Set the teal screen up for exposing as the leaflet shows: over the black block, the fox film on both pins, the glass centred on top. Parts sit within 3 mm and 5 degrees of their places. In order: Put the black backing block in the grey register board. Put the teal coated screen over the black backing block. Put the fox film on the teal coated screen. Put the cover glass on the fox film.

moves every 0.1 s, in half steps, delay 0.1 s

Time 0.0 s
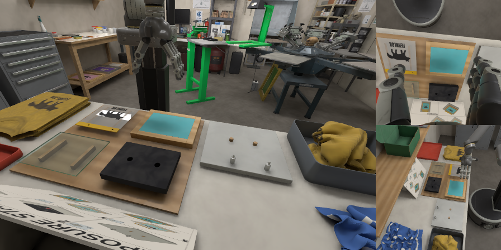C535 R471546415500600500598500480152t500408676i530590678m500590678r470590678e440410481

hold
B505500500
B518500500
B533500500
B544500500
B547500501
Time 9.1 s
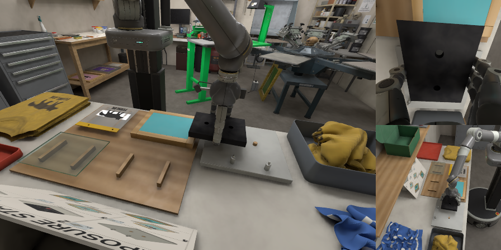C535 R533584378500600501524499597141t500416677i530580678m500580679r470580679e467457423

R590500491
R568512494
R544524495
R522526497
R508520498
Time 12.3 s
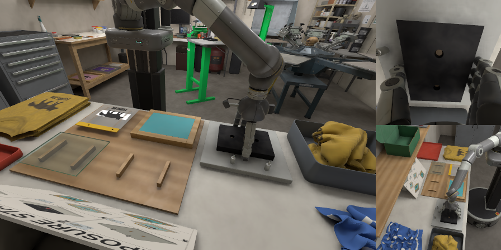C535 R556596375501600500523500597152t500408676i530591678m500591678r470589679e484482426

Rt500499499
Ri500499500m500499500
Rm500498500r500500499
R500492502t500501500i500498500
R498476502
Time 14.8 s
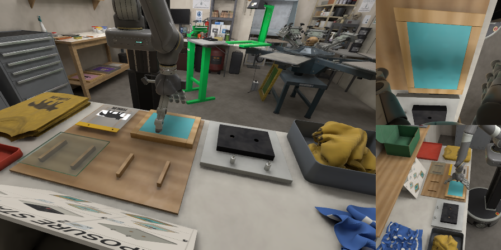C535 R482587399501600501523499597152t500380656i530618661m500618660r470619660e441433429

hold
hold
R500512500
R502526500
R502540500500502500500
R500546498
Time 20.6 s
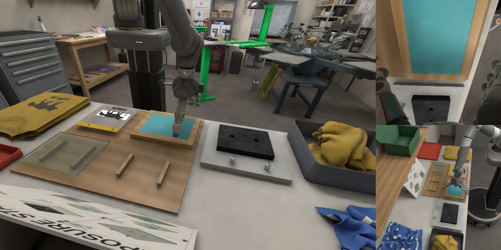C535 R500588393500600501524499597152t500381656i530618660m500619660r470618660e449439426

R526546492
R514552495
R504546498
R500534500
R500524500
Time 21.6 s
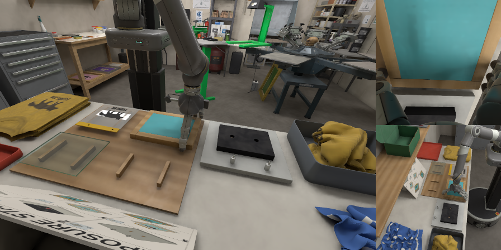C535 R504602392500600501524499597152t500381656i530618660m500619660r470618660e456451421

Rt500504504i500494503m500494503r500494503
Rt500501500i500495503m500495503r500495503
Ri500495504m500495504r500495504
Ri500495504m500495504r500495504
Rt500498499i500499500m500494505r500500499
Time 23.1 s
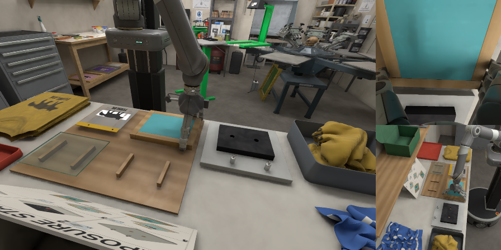C535 R504601392500600501524499597152t500385659i530607666m500608666r470607666e456451421

B501500505
R496502500500502500500 B501500506
R494502498 B501500508
R490502499 B501500509
R490502497500502502500 B501500510
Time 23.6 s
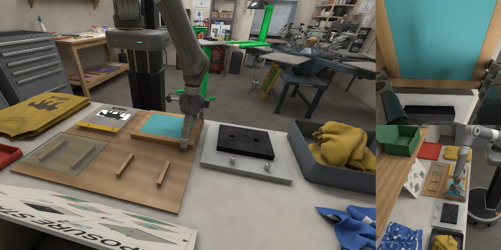C535 R505601392501600501524499597152t500385660i530608666m500608666r470608666e457451421

R486502495500504502500 B501500512
R484502493500504500500 B502500513
R482502493500506500500 B502500514
R479502491500506500500 B502500515
R477502489500506500500 B502500517
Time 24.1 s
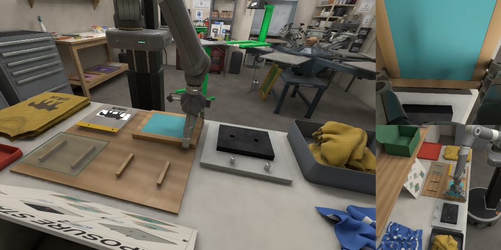C535 R506602393500600501523499597152t500385659i530607666m500608666r470608666e459450421

R475502489500506500500 B502500518
R473502488500506502500 B503500518
R471502486500508502500 B503500519
R469502484500508500500 B503500520
R469502486500508500500 B503500521
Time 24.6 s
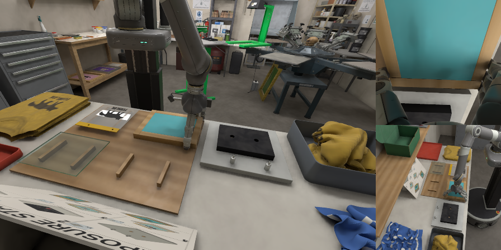C535 R507601394500600501522499598152t500385660i530608666m500608666r470608666e461449420

R467502484500508500500 B503500522
R467502484500508500500 B502500522
R465502482500508502500 B503500523
R463502482500508502500 B503500523
R461502480500510500500i500489506m500490505r500486507 B503500524
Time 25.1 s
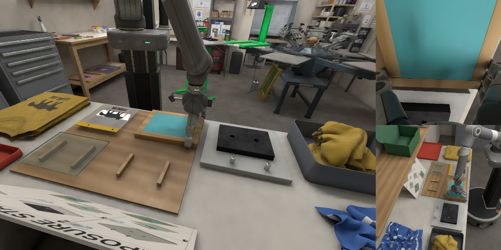C535 R508601394500600501521499598152t500385660i530607666m500608666r470608666e463448420

R459502480500510500500 B503500524
R459502480500510500500 B503500524
R459502480500510500500 B503500524
R459502480500510502500 B503500524
R459502480500510502500 B503500524
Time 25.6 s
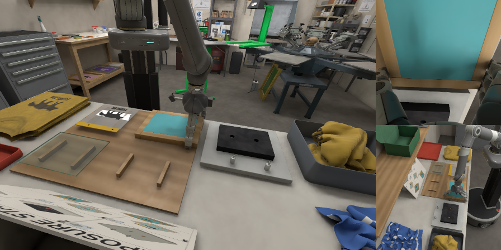C535 R508601395501600501521499598152t500385659i530608666m500608666r470607666e464447419

R459502480500510500500 B503500523
R459502480500510500500 B503500523
R457502479500510500500 B503500523
R457502479500510500500 B503500522
R459502480500510502500 B503500522
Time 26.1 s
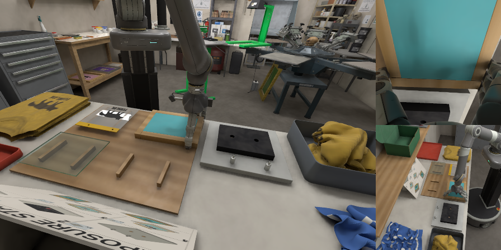C535 R508601394501600501521499598152t500385660i530608666m500608666r470607666e466446418

R459502480500510502500 B503500521
R461502480500508500500 B503500520
R461502480500508500500 B503500519
R463502480500508500500 B503500519
R465502482500508500500 B502500518
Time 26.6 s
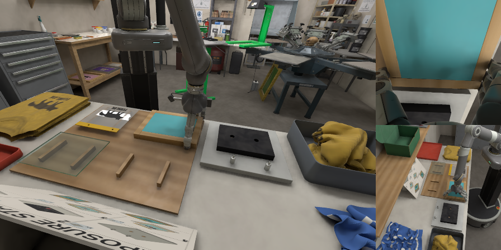C535 R507601394500600501522499598152t500385660i530608666m500608666r470607666e467445417

R467502482500508500500 B502500516
R467502482500508500500 B502500515
R469502484500508500500 B502500514
R473502486500506500500 B502500513
R475502485500506502500 B502500512
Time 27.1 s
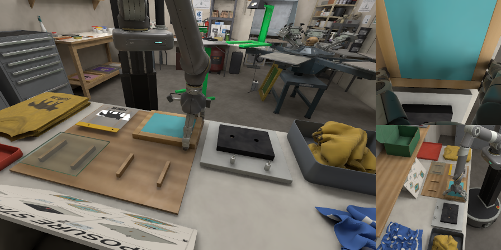C535 R506601393501600501523499597152t500385660i530608666m500608666r470607666e468444417

R477502487500506502500 B501500511
R479502487500506500500 B501500509
R479502489 B501500507
R481502489500504500500 B501500506
R485502491 B501500505
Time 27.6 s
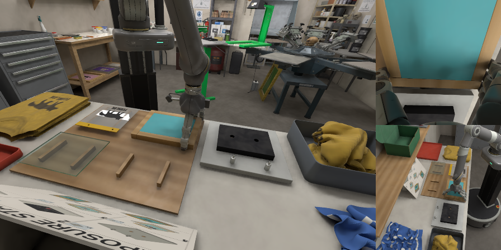C535 R505601392500600501524499597152t500386660i530608666m500608666r470608666e468444416

R488502493500502500500t500521512r500485508 B500500504
R490502495500502500500
R492502496
R494502496
hold
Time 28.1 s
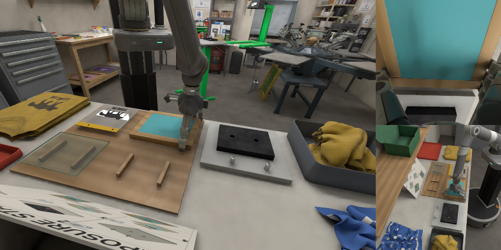C535 R504601391500600501525499597152t500385660i530608666m500608666r470608666e467444416

hold
hold
R500496500500500498500
R498492500500500496500
R498484500498500492500
R500476500497500488500
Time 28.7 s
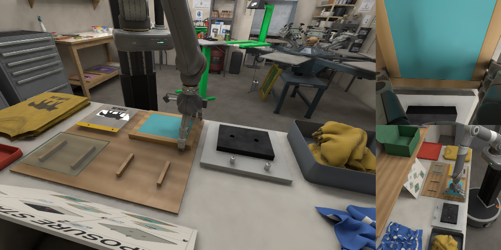C535 R503601391502600500525499597152t500385660i530607666m500607666r470607667e465443415

R506466500495500484500
R512458497495500478500
R526454492495500476500
R539456488495500476500
R555462483495500480500m500492505
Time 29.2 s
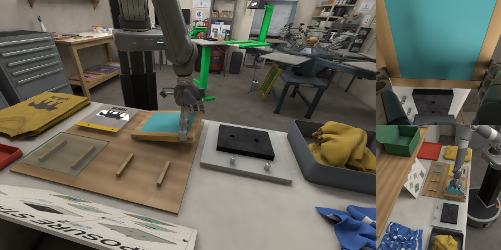C535 R506591390519598496525499597152t500385660i530607666m500607666r470607667e454436417

R569470478495500484500
R581482473497498490500
R586494473
R588500473
R586498473
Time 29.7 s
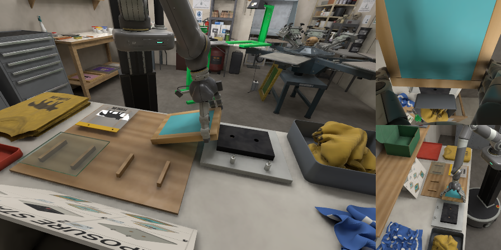C535 R526585384530595493524499597152t500385660i530607666m500608666r470607667e454439415

R577498477
R567498480
R557498482
R549498487
R538498492
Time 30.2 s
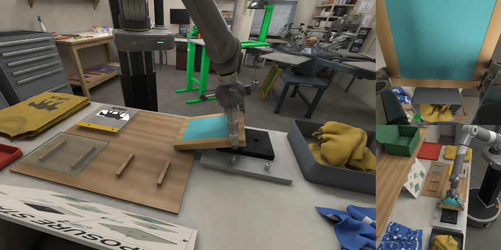C535 R547585377530595493524499597152t500385660i530607666m500608666r470607667e466447413

R526498494
R514498497
hold
hold
hold
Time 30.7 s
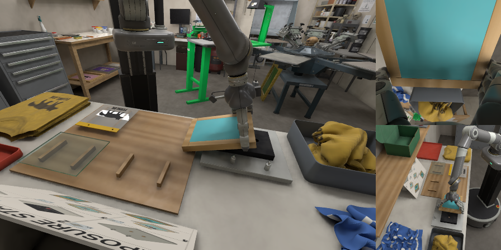C535 R553585376530595493524499597152t500385660i530607666m500608666r470607667e469450413

R506498500
R516500497
R524500495
R528498494
R528496494498500500500
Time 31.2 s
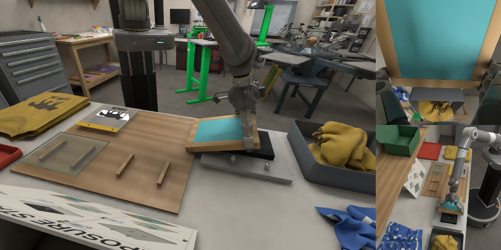C535 R557585375530595493524499597152t500385660i530607666m500608666r470607667e471452413

R526496494
R520496495
R516496497
R510494497
R508496498
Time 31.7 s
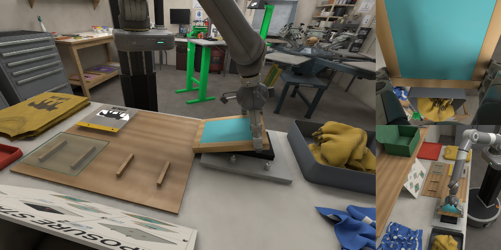C535 R563584374530595493524500597152t500385660i530607666m500608666r470607667e475454413

R506496498
R506496500
R506496500
R506496500
R506496498
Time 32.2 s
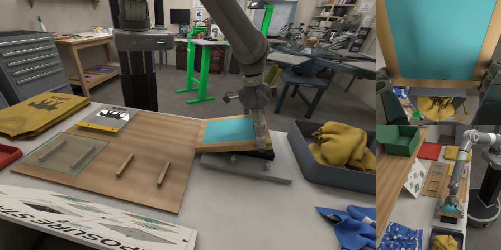C535 R565583373530595493524500597152t500385660i530607666m500608666r470607667e476455413

R508496498
R508496498
R506496500
R504498500
hold
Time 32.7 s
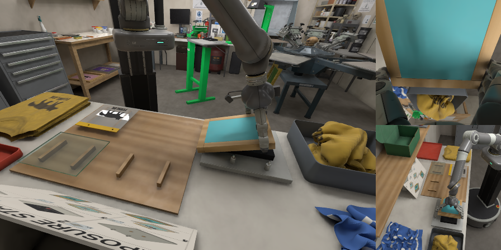C535 R567583373531595493524500597152t500385660i530607666m500608666r470607667e477455414

hold
Rt500522512m500492504r500484508
hold
R504500500500500502500
R512504499502500504500
R522506497502500506500
R526508494500500508500
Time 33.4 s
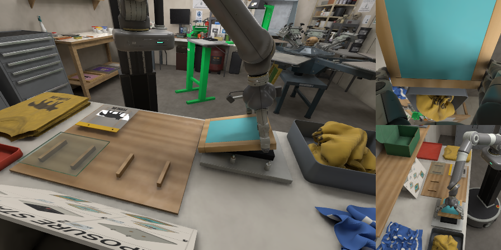C535 R568583373529595494523499597152t500385660i530607666m500608666r470607667e478457414

R530512492501500510500
R530516492503500510500
R528516492503500510500
R522514495500500508500
R514516497500500508500
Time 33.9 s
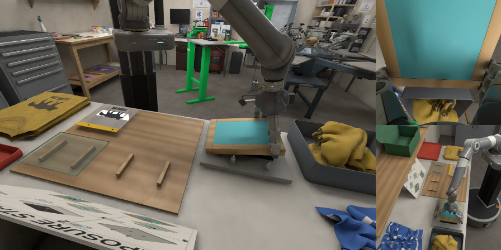C535 R575587371521598496523499597152t500385660i530607666m500608666r470607667e488468416

R508520498503502512500
R506522498503500512500
R506520500503500510500
R504518500501500510500
R502520500501500512500
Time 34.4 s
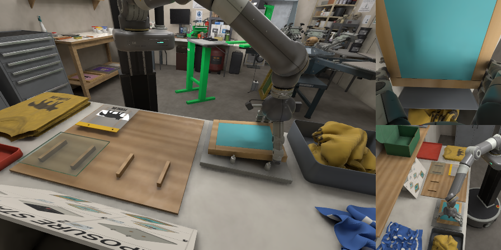C535 R578593370511599499524499597152t500385660i530607666m500608666r470607667e496479419

R502520498503500510500
R502516500502500508500
R500510500500500508500
R500508500
R500504500500500502500
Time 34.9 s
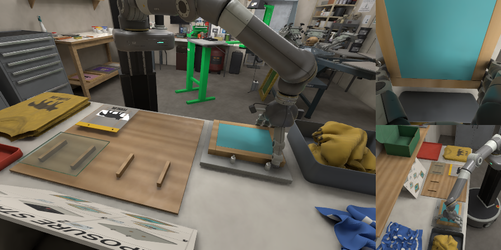C535 R578598370502600500524499597152t500385660i530608666m500608666r470607667e503491423

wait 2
Rt500516509i500492504m500495503r500488506
R500500500t500505503i500497501m500498501r500496502
Rt500499499i500501499m500501499r500501499
R500498500500500500500i500502498m500502498r500502498
R500498500t500499499i500504498m500503498r500503498
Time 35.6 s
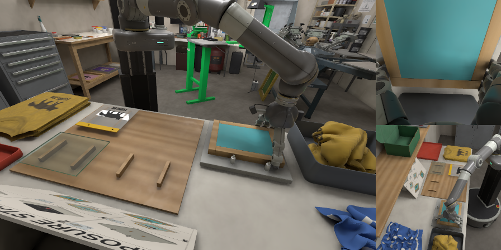C535 R578598370501600501524499597152t500384659i530608665m500609666r470608666e503493423

Ri500504498m500504498r500504498
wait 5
Rt500501501
hold
hold
R500492500
R502480500
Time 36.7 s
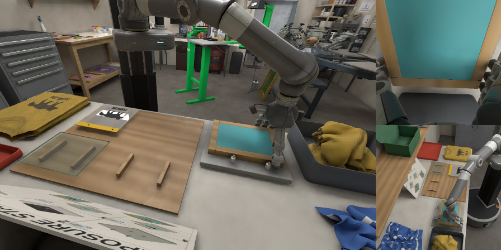C535 R578598370501600501524499597152t500383658i530613663m500613663r470613663e503493423

R502466500
R498458500t500499499i500505498m500505498r500505498
R476460505t500497498i500505497m500505497r500505497
R453468513i500504498
R431480516
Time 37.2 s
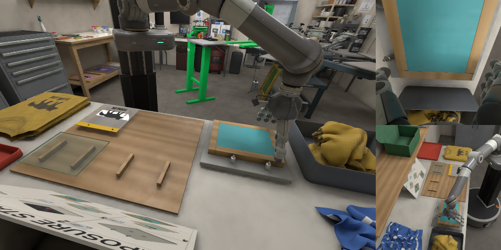C535 R577590370501600500524499597152t500383658i530617661m500617661r470617661e501483422

R419492521i500501499r500501499
R409500526t500499499
R402500528
R396500528500500502500
R396500528
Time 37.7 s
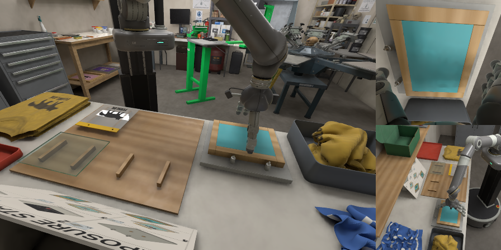C535 R554587377501600500524500597152t500381656i530617661m500618660r470618660e485458417

R396500528
R395500526
R396500528500502502500
R396500528
R398500528
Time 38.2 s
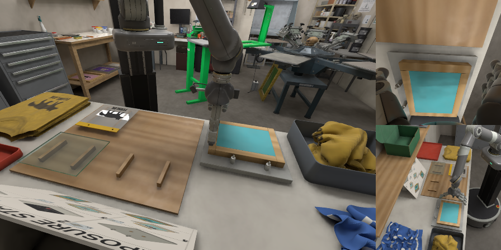C535 R525587385501600499524501597152t500381656i530617661m500618660r470618660e470442418

R396500528
R396500528
R396500528
R396502528500500502500
R395502526
